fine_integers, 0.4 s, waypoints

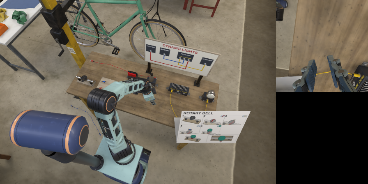R 432 -73 999, 13 -25 -96, 87 50 -1, 28. Base. Camera -59 -172 2066, 43 19 -88, 33 -94 -4
43235,-7250,99925,14493,25058,-2167,2799,0,0,0

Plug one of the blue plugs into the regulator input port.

43255,-7250,99916,14491,25053,-2173,2799,-1533,4443,0
